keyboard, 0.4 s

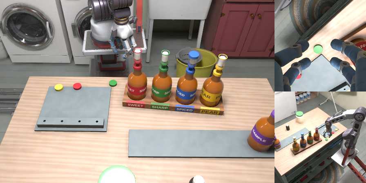R -58 698 900, 0 100 0, 76 0 -65, 36, tips 18 -26 147, 18 26 147, -18 26 147, -18 -26 147. Base. Camera 862, 1 73 68, 100 -1 0

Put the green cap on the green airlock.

> a37 f74 s25 q12 x1
